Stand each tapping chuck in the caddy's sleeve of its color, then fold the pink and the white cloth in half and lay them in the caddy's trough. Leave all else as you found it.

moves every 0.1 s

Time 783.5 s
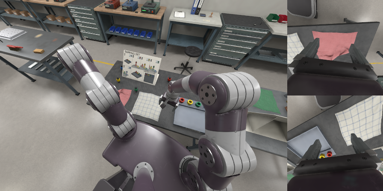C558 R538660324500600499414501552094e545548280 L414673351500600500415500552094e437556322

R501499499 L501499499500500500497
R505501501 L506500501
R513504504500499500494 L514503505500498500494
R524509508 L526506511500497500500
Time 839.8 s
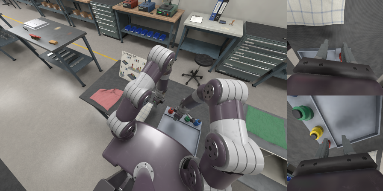C558 R561687313500600500434500425042e555564291 L526686343500600500566500575041e510562329

B485555508
L498499500 B484560509
B483564509
B481567509
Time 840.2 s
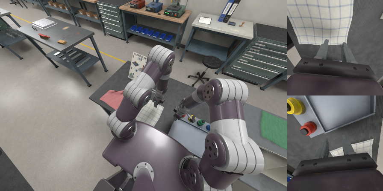C558 R561687313500600500434500425042e558564290 L526686343500600500566500575041e513562329

B480569510
B480571511
B480573511
B480573510
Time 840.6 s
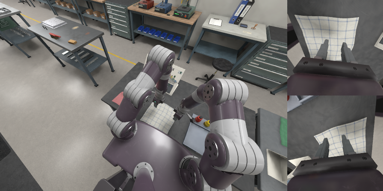C558 R561687313500600500434501425042e558564290 L527686343500600500566500575041e513562329

B480573510
B480573510
B480572510
B481569510
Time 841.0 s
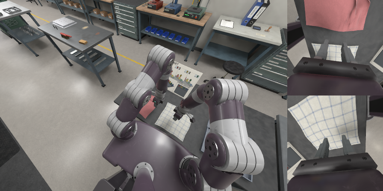C558 R561687313500600500434500425042e558564289 L527686343500600500566500575041e513562328

B482566510
B482563509
B483560508
B485555508
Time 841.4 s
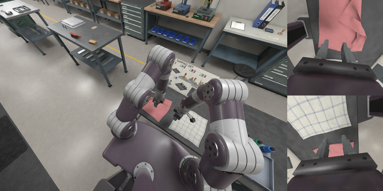C558 R561687313500600500434500425042e559564289 L527686343500600500566500575041e514562328

B487550508
B488544507
B489539505
B491532504
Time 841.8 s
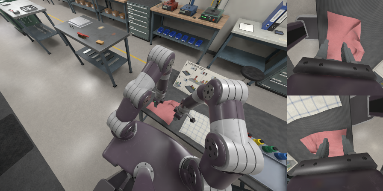C558 R562687313501600500434500425042e559564289 L527686343500600500566500575041e514562328

B493526504
B495519503
B497512502
B498506501
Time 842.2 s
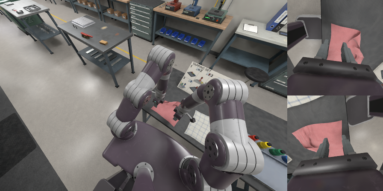C558 R562687313501600500434501425042e560564289 L528686343500600500566500575041e515562328

hold
hold
hold
hold
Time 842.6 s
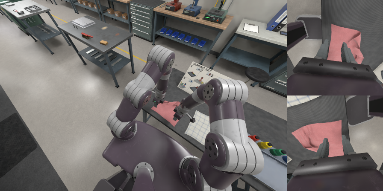C558 R561687313500600500434500425042e558564290 L527686343500600500566500575041e513562329

hold
R501506497 L498506501
R503515494500501500500 L497515503500501500500
R505527491500502500500 L495526506500502500500
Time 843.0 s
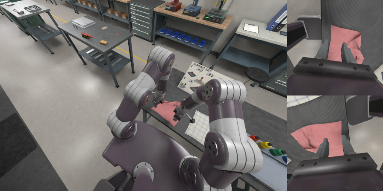C558 R562690312500600500434500425042e559566291 L526689344500600500567500575041e514564331

R506536489500503500500 L493534508500503500500
R506540490 L492539508
R504538491500502500500 L493538506500502500500
R502531493e506528518 L495531503e502521511
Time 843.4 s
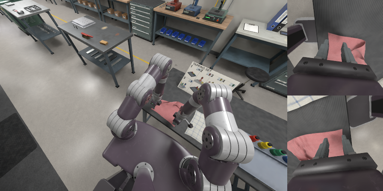C558 R564706308500600500431500428042e562579297 L524705347500600499569501572041e516578338

R501523496e504521516 L498522500
R500516498e501516512 L500516499
R500512499 L500512499
R500506499 L500506499
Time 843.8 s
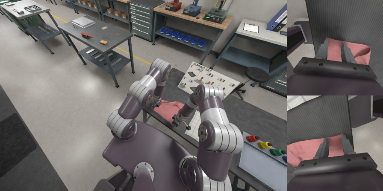C558 R564714307500600500431500428042e563587302 L523713348500600500569500572041e517586341

hold
R500502500500500500497
hold
R500501500
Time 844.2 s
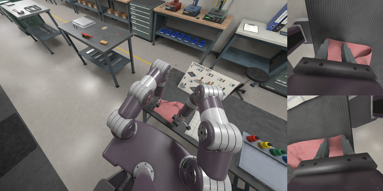C558 R564714307500600499431500428039e564587303 L523714348500600500569500572041e518587341

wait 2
L500501499
L500502499
hold
L500501499500500500497
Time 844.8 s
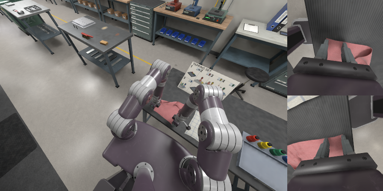C558 R564714308500600499431500428039e564587303 L523714348500600500569500572041e518587341

L500501499500500500496
L500501499500500500508
hold
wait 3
R501501500501500500495 L500501500500500500494
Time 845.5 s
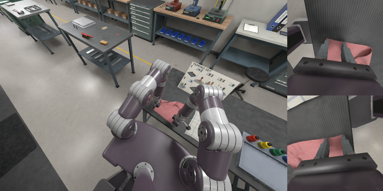C558 R564714308500600500431500428039e564587303 L523714348500600500569500572039e518587341

R501501500501500500490 L500501500500500500490
R501501501500500500490 L501501501500500500490
R502501501500500500490 L501501501500500500490
R503501501
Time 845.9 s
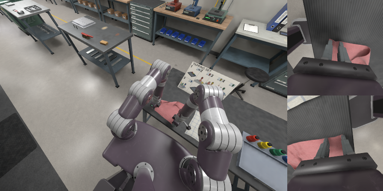C558 R565714308500600500431500428038e564587303 L524714349500600500569500572020e518587342

L500502500500500500493
R502501501500500500490 L501502501
R502501501500500500490 L500502500499500501495
R502501501500500500490
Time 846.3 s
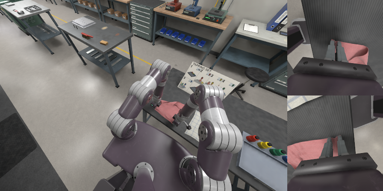C558 R565714308500600500431499428019e565587303 L525714349500600500569500572009e518587342

R502501501501500500490 L499503499499500500495
R502501501500500500493 L500503500500500500495
R502501501
R502501501500500500495 L500503501
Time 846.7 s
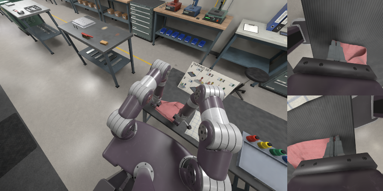C558 R566714309500600500431499428002e565587303 L525714350500600500569500572002e518587342

R502500501 L501502501
R502495501 L501496501
R502488500 L501490501
R501483499 L500485500
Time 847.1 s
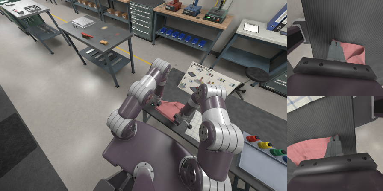C558 R566712309500600500431500428002e565585302 L525712350500600500569500572002e517585341

R499483498 L499483498
R499489498 L498489498
hold
L500499500
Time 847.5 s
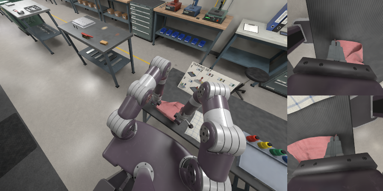C558 R566708309500600500431500428002e565581301 L525708350500600500569500572002e517581340

hold
R500499499e499501495 Le500500501
R501493500e500494497 L501493501e500501500
R503484502e503486499 L503484502e496488495
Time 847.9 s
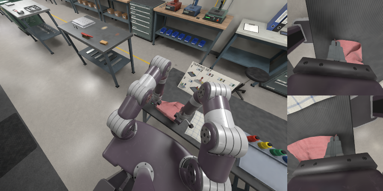C558 R566706309500600500431500428002e565580300 L525706350500600500569500572002e516581339

R508473505500500500500e506476495 L507472505e495478490
R513464508500499500500e507470487 L510464506500499500500e494472487
R518457509500498500500e509465481 L514457505500497500500e494468484
R522455509500496500500 L516456503500496501500e494469481
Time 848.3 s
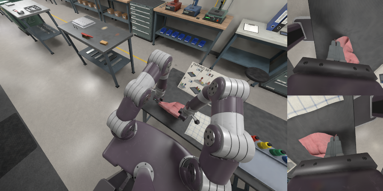C558 R571694312500600501432500427002e567568295 L529694352501600500568499573002e514570334

R524455509499495500500 L517456502500495501500e494471480
R526455510499494500500 L518456502500495500500e494473481
R527455511500494499500 L519455503500495500500
R527456510500495499500 L519456503500494500500
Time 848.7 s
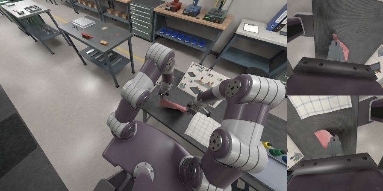C558 R583673317500600501439500421002e571556285 L538673353500600500562499578002e511558326

R526456509499495499500 L519456502500494500500
R526456510499494500500 L518456501499495500500
R525457509500495500500 L517457501499495501500
R524460508500495499500 L516461502500495501500
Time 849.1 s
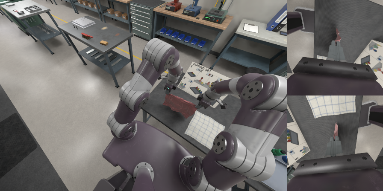C558 R593656322499600501444500417002e572549278 L545656354500600500556500583002e509551319

R519469506499496499500 L513468502500496500500
R513478505499497499500 L509477501500497500500
R507488503 L503488501
R503495500
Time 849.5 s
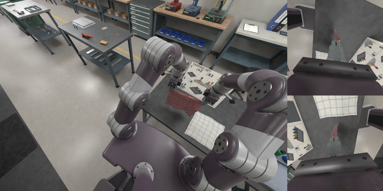C558 R598648324499600500447500415002e573547275 L549648354500600500553500585002e508548316

hold
L498500499
hold
B500497500
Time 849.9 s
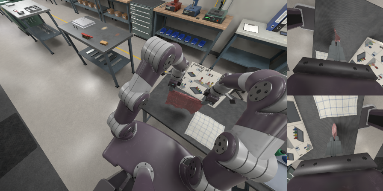C558 R598648324499600500447500415002e573547275 L549648354501600500553500585002e508548316

B500491499
B501484499
B501477499
B502471498
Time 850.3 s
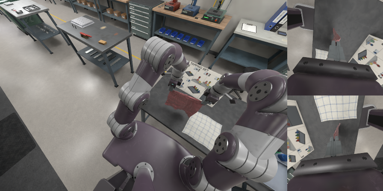C558 R598648323500600500447500415002e573547275 L549648354501600500553500585002e507548316

B502464498
B502458497
B502452497
B503447497
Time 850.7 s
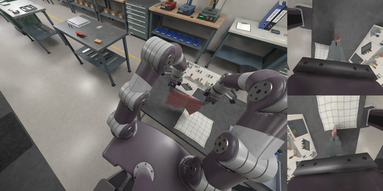C558 R598648323500600500447500415002e571547276 L549648354501600500553500585002e506548317

B503442497
B503437496
B503433496
B503431496
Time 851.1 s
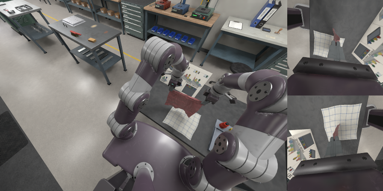C558 R598648324500600500447500415002e570547276 L549648354501600500553500585002e505548318

B503429495
B504426495
B504424495
B504424496
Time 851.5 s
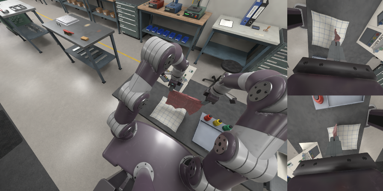C558 R598648324500600500447500415002e570547277 L549648354501600500553500585002e504548318

B503425495
B503425495
B503426495
B504428496
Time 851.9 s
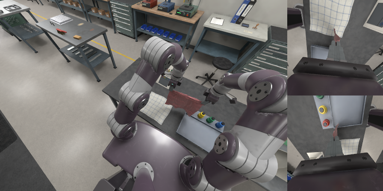C558 R598648324499600500447500415002e573547275 L549647354500600500553500585002e507548316

B504431496
B503434496
B503438496
B503442496
